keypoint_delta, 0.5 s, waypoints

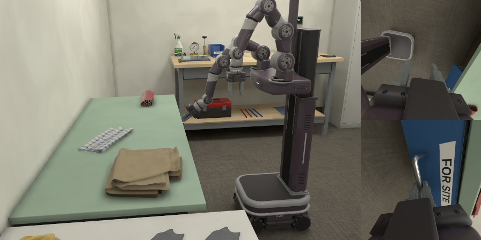R -4 714 2097, -77 63 -6, -63 -78 -6, 12. L 294 441 1715, 1 100 0, -100 1 -6, 51. Base. Camera 759, -1 32 95, 100 2 0

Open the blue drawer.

R646499511498498500505507502 L502500500499499500499499500 B500500500
